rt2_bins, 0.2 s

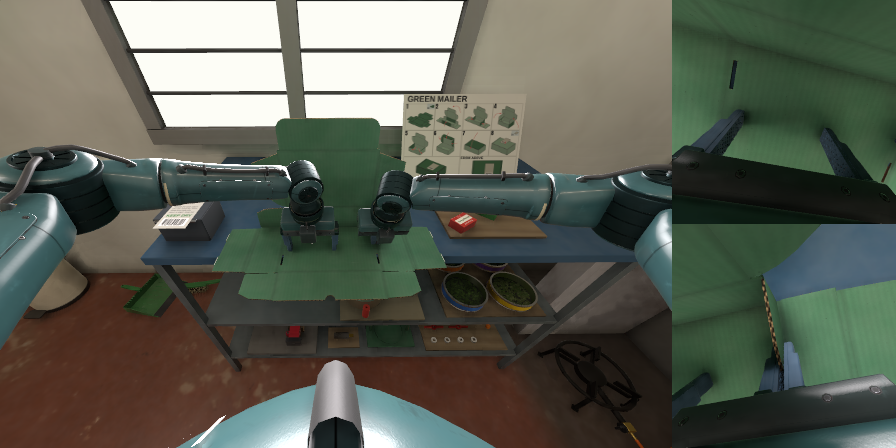R 541 -104 838, 39 1 -92, 4 -100 1, 3. L 519 59 837, 21 1 -98, 3 -100 0, 99. Base. Head 0 40. Camera 111 0 1248, 77 0 -64, 0 -100 0

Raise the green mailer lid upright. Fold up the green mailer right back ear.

0 128 128 128 128 128 128 255 105 124 153 129 115 126 24 128 128 128 128 128
